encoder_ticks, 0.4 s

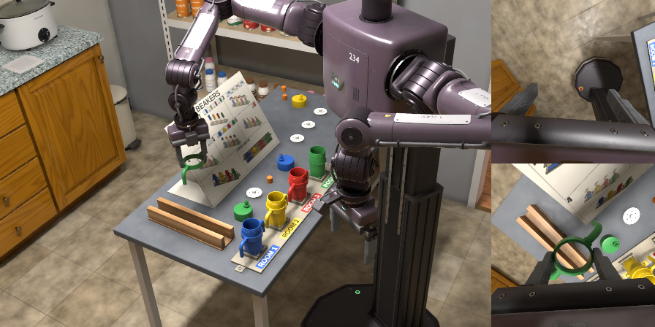R joints 109 54 -127 103 -67 6 -125, 468 -298 209, 0 0 -100, -99 15 0, 61. L joints 144 75 -141 133 -83 10 142, 341 312 299, 0 0 -100, 0 -100 0, 110. Torso joints 891. Base. Camera 915 1060 1183, -34 -74 -58, -88 46 -8
3293,2667,601,3217,1289,2118,621,61,3685,2907,441,3561,1102,2158,3669,110,891,0,0,2048

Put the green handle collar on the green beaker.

3352,2897,561,3460,1221,2003,496,55,3683,2904,441,3559,1104,2158,3668,110,891,0,0,2048
